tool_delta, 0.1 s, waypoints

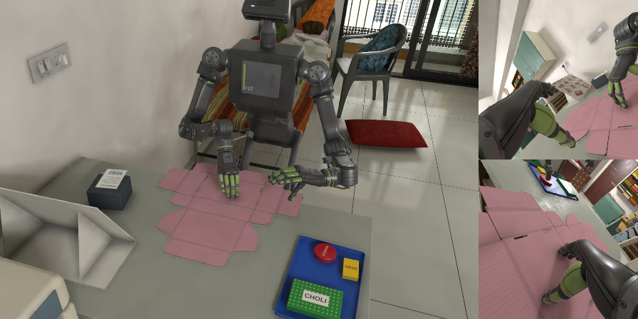R -3 907 1202, 1 100 -3, 22 -3 -97, 94, tips 15 -8 124, 21 101 125, 4 102 125, -12 102 122, -28 101 104. L 160 787 1038, -77 62 -14, 61 78 11, 96, tips 15 12 123, 21 -105 124, 4 -106 125, -13 -107 122, -28 -104 102. Base. Camera 1703, 1 55 84, 100 -3 0

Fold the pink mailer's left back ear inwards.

R503496502494500500499t500501500i500501500m500499501r500500500l501500500 L497505518499499499500t500500500i500500500m501500500 B500500500
